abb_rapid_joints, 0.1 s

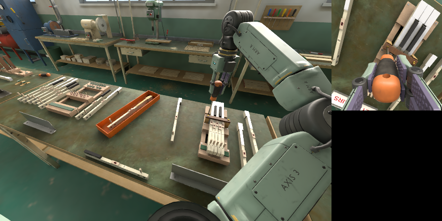R joints 43 110 -73 76 -73 111 8, 773 -22 246, 0 0 -100, 51 -86 0, 31. Torso joints 601. Base. Camera 236 29 538, 71 26 -66, 34 -94 0
MoveAbsJ [43.3,110.4,-72.7,75.9,-73.1,110.8,8.2], vmax, fine, tool0;
g_MoveTo 30.8;
Set_torso [600.7];
Set_base [0.0,0.0,0.0];

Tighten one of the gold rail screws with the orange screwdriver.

MoveAbsJ [43.1,109.4,-71.5,75.7,-74.4,111.9,-22.2], vmax, fine, tool0;
g_MoveTo 21.4;
Set_torso [601.5];
Set_base [0.0,-0.1,0.0];
